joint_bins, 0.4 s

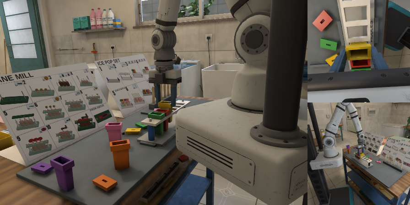R joints -11 24 138 -1 17 73, 402 63 944, 0 0 -100, -88 -48 0, 51. Torso joints 589. Base. Camera -287 516 1171, 83 -49 -26, -52 -86 -5

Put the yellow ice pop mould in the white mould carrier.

128 139 128 128 117 128 97 128 128 128 128
